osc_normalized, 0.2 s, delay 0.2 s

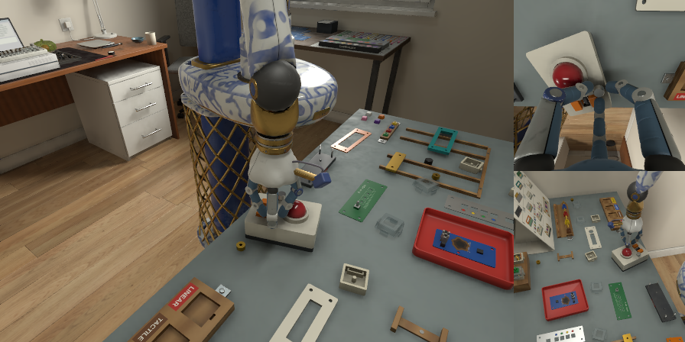R 366 -246 72, -1 0 -100, -24 -97 0, 23, tips 0 -19 147, 17 10 147, -17 10 146. Base. Camera 709 -555 480, -65 52 -56, 63 78 -2

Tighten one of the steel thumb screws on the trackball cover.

[0.000, 0.000, 0.000, 0.014, 0.003, 0.707, 0.68, 0.000, 0.000, 0.000, 0.000, 0.000, 0.000, 0.000, 0.000, 0.000, 0.000, 0.000, 0.000]
